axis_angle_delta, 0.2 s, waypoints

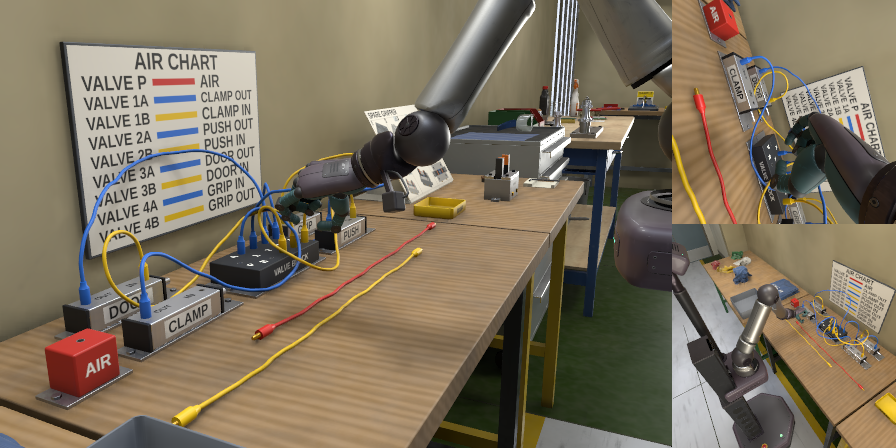R 594 180 136, 48 -33 -81, 81 51 28, 14, tips 17 26 106, 17 68 108, 6 44 74, -10 40 67, -21 39 60. Base. Camera 126 967 366, 45 -86 -24, -89 -46 -2

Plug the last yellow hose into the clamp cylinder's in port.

position: -1.3 5.6 0.6; rotation: 0.82 0.41 -0.40 11.4; gripper: 1.4; thumb: 0.0 0.0 0.0; index: 0.0 0.1 0.1; middle: 0.0 0.0 0.0; ring: 0.0 0.0 0.0; little: 0.0 0.0 0.0
base: 0.0 0.0 0.0
